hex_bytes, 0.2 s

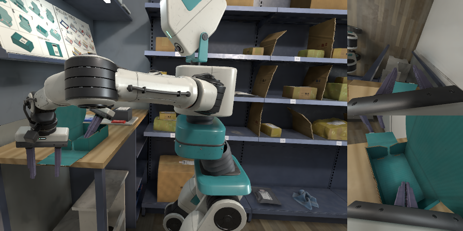R -414 320 896, -40 83 -39, -82 -14 55, 3. L -416 342 579, -19 97 18, -91 -10 -40, 56. Base. Camera 339, 1 21 98, 100 -4 0

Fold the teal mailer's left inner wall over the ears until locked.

800800800800800800F267FB7FE7FF800800800903800800800
